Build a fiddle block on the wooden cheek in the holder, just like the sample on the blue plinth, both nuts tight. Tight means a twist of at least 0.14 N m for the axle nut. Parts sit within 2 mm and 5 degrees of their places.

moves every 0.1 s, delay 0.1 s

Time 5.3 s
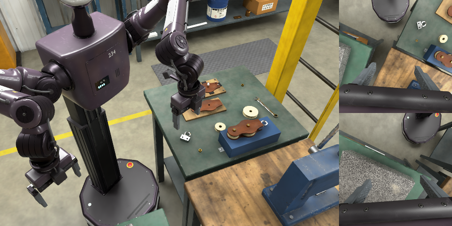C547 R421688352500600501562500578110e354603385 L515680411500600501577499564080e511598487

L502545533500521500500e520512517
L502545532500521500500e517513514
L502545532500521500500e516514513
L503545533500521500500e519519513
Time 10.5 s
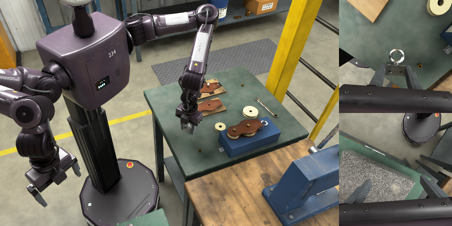C547 R420688352500600501562500578110e354603385 L523747460500600500580500441042e539642523

L527500555500509500500e480515561
L527499555500509500500
L528499554501510499500
L528499554501510499500
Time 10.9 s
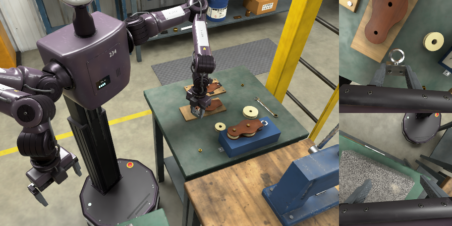C547 R421688352500600500562500578110e354603385 L535747484499600499571500429042e529648552

L527500554500510500500
L527500554500510500500
L527499554501510499500
L527499554501510499500
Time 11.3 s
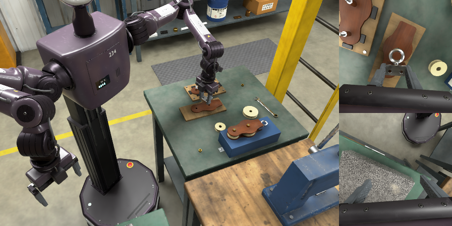C547 R421688352500600500562500578110e354603385 L547747508499600499559500419042e514654570

L527499554500510500500
L527499553500509500500
L526500550501509499500
L524501546501509499500
